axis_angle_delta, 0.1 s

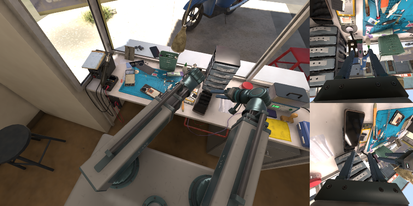R 565 -172 142, 48 51 -72, 0 82 58, 40. L 665 -18 154, 74 4 -67, -4 100 1, 44. Camera 27 21 761, 51 16 -84, 31 -95 0

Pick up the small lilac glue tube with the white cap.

right position: 0.0 -0.1 0.1; rotation: 0.43 0.44 -0.79 1.9
left position: 0.1 0.0 0.1; rotation: 0.00 0.98 -0.19 0.1; gripper: 4.1
